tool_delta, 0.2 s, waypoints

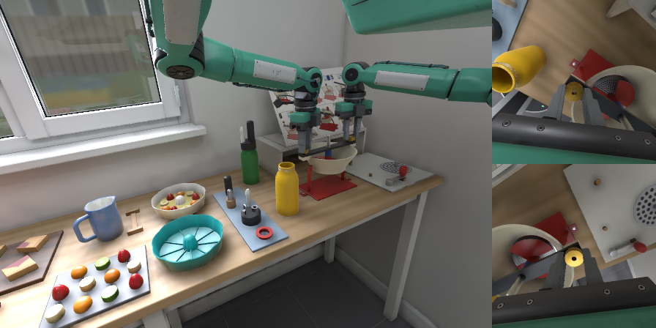R 355 263 812, 0 100 0, 99 0 14, 26. L 170 263 722, -1 100 -1, 66 1 75, 26. Base. Camera 440, -3 39 92, 100 8 0

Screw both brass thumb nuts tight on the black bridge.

R500500500500500508490 L500501500500500501490 B500500500
